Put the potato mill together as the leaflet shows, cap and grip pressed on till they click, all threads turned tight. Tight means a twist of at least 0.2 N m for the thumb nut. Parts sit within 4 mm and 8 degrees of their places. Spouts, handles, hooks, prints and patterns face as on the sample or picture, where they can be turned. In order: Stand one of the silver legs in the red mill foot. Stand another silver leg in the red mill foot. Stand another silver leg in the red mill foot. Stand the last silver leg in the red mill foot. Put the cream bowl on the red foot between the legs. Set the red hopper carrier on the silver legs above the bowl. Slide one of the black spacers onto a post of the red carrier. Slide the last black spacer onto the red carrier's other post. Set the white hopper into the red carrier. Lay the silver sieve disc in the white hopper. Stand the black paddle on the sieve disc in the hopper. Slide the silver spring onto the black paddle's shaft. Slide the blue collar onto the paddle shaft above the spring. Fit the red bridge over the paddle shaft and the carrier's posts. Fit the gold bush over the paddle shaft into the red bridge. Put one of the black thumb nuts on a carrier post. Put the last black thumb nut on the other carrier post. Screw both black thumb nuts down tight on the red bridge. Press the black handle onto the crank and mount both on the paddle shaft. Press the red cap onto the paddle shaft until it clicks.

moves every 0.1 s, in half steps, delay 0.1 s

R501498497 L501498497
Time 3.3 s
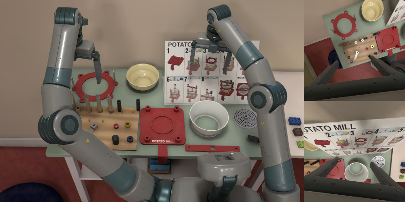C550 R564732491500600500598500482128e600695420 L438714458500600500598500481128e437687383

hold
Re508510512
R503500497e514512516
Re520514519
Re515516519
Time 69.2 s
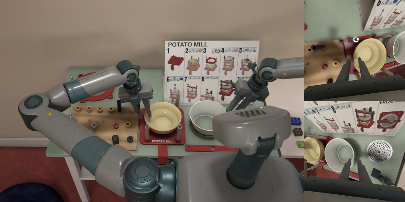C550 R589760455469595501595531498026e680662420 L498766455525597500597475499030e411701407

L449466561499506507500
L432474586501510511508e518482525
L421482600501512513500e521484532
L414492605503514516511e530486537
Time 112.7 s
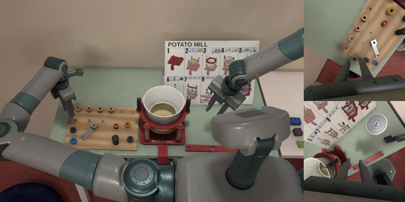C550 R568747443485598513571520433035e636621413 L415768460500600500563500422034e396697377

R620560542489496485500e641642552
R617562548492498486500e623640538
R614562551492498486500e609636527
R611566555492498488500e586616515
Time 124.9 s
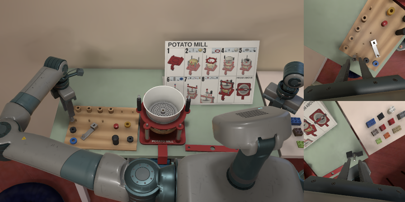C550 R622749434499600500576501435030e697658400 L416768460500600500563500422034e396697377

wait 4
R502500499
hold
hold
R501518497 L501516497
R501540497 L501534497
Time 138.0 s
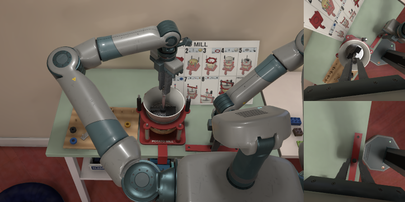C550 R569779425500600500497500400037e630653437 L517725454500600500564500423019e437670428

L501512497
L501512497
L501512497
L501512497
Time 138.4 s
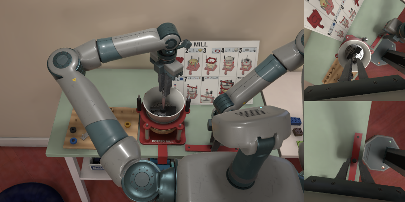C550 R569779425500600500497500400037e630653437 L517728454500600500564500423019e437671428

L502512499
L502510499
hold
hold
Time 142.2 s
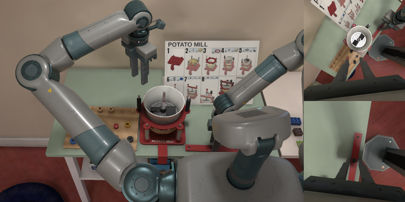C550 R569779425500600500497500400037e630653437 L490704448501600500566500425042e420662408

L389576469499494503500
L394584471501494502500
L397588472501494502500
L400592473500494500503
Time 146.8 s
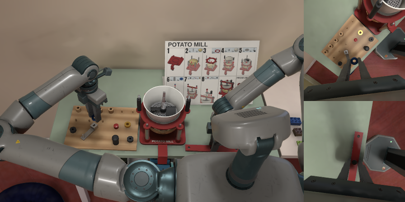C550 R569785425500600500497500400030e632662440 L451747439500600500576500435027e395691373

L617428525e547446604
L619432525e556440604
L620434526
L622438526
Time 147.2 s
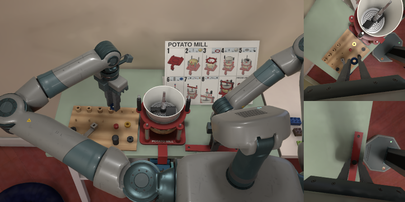C550 R569785425500600500497500400030e632662440 L470736444500600500576500435027e402683391

L624442525
L624444527
L627450528e588448592
L629456527e595448586
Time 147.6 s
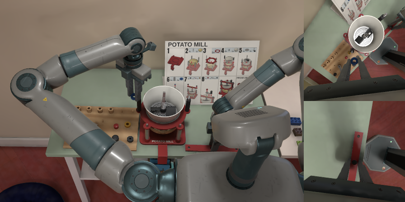C550 R569785425500600500497500400030e632662440 L490726448500600500576500435027e415673407

L626466526
L619478525
L595500520
L566516514
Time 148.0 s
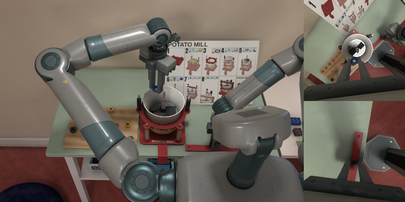C550 R569785425500600500497500400030e632662440 L511721453500600499576500435027e431665421

L536518506
hold
hold
hold
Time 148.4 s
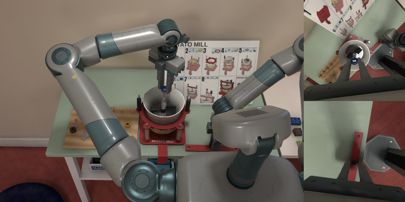C550 R569785425500600500497500400030e632661440 L517724454500600500576500435027e437665426

hold
L502500499
L504504498
L503508497
L503512497
L501512497
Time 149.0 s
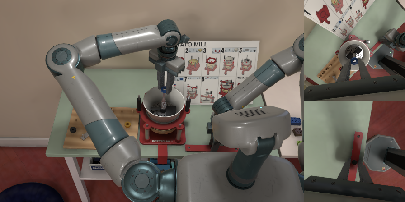C550 R569785425500600500497500400030e632662440 L517725454500600500576500435027e437666427

L501512497
L501512497
L501512497
L502512499
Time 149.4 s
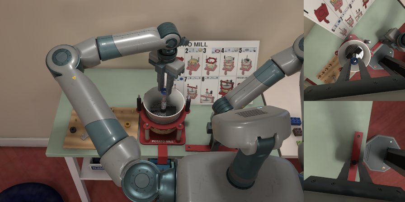C550 R569785425500600500497500400030e632661440 L517727454500600500576500435027e437667427

L502512499
L501512497
L501512497
L501512497
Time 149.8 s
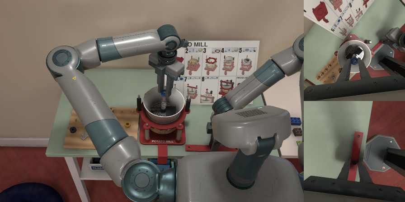C550 R569785425500600500497500400030e632661440 L517730455500600500576500435027e437668427

L503510497
L503510497
L502510499
L502512499
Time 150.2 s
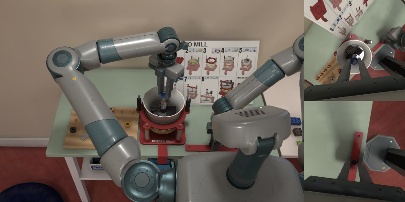C550 R569785425500600500497500400030e632661440 L517732454500600500576500435027e437670428

L502512499
L501512497
L503512497
L503512497e501502502
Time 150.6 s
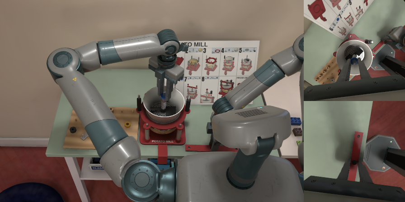C550 R569785425500600500497500400030e632661440 L517734455500600500576500435027e437671428

L501512497
L501512497
L501512497
L502512499
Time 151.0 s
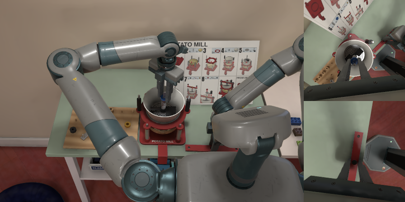C550 R569785425500600500497500400030e632661440 L517736454500600500576500435027e436671428

L502510499
L504510498
L503512497
L503510497
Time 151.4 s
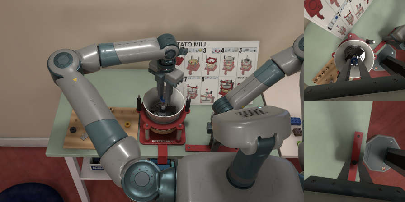C550 R569785425500600500497500400030e632661440 L517739455500600500576500435027e436673428

hold
hold
hold
hold
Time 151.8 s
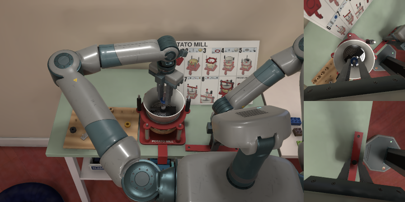C550 R569785425500600500497500400030e632661440 L517740454500600500576500435027e436673428

L501498497500500500517
hold
hold
hold
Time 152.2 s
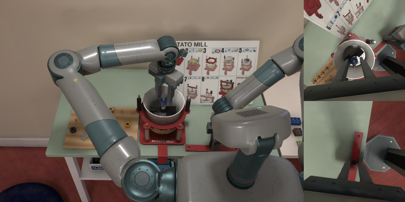C550 R569785425500600500497500400030e632661440 L517740454500600500576500435044e436673428

R502486499 L502486499
R502466499 L502466499
R500432500 L499436498
R499400498e525428464 L498404496
R497374499e534414454 L492382497
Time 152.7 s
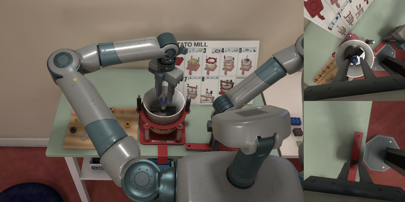C550 R569780425500600500497500400030e633658438 L517736455500600500576499435044e436671428

R494360501e536412448 L487368495
R488354503e538420448 L474366496
R484354507e531428448 L461366496
R478356510e524438452 L443376495e481450458
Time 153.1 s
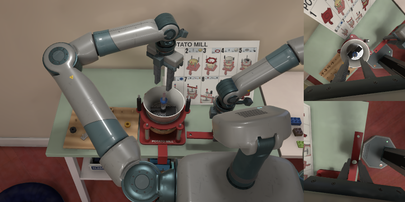C550 R568758426500600500497500400030e638643430 L515715454501600500576500435044e436662424

R469356514e513444457 L422388494e469446442
R460360518e499452463 L401414495e453458431
R449366523e483458473 L383444494e440472422
R435376532e461466483 L371478493e430500424
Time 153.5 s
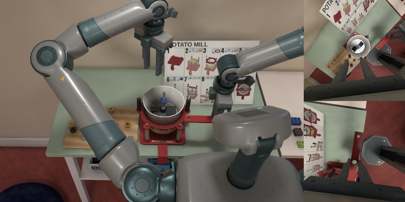C550 R564735429500600500497500400030e641633422 L503696454501600500576499435044e431653415

R422390540e440476494 L368506495501500502500e426526430
R406410550500498500500e419488506 L368530495
R392436558e399502515 L372548495
R383468562e386516524 L378560494
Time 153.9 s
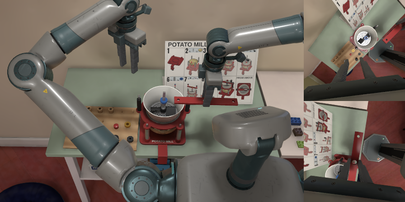C550 R551715435500600500498500400030e632628420 L481695454501600500576499435044e419655402

R380498564503498501500 L383570494
R383524562 L389578494
R390546562 L398584494
R407558551 L413580493
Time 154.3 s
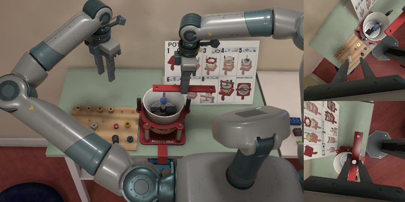C550 R531713446501600499499499400030e612632424 L460707453501600500576499435044e407667393

R430560539 L436568494
R458546524 L461548496
R481528511 L483526497
R496512502501500502500
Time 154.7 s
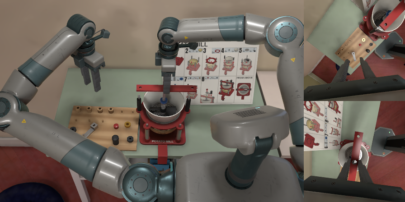C550 R517722454501600500499500400030e598641429 L448719453500600500576500435044e402676386

R502502499
hold
hold
hold
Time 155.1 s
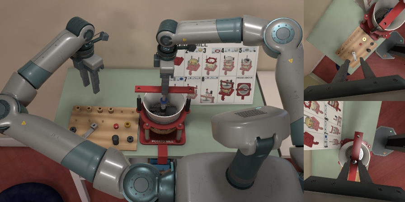C550 R517724454500600500499500400030e598642429 L447721453500600500576500435044e401677385

R502500499
R504504498
R504508498
R504510498
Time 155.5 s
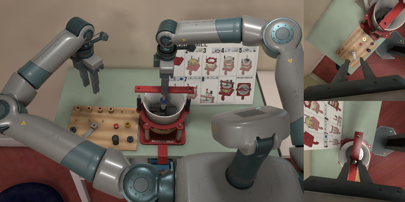C550 R517725454500600500499500400030e597642429 L447721453500600500576500435044e401677385

R501512497
R501512497
R501512497
R503510497
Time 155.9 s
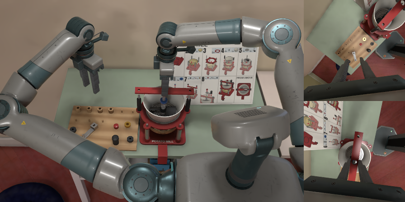C550 R517727455500600500499500400030e597643430 L447721453500600500576500435044e401677385

R503510497
R503510497e494504501
R502510499
R501510497
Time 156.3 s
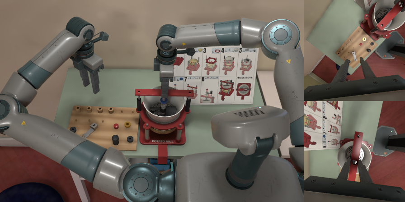C550 R517729454500600500499500400030e597644431 L447721453500600500576500435044e401677385

R501510497
R503510497
R504510498
R504510498
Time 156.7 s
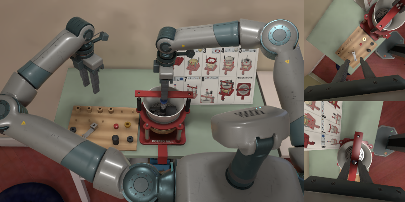C550 R517731454500600500499500400030e597644431 L447721453500600500576500435044e401677385

R501510497
R501510497
R501512497
R501512497
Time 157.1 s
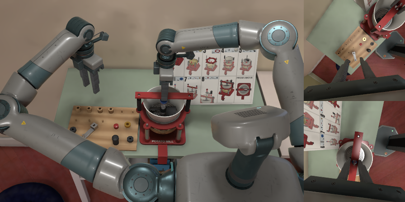C550 R517734454500600500499500400030e597645431 L447721453500600500576500435044e401677385

R503512497
R503510497
R504510498
R502510499
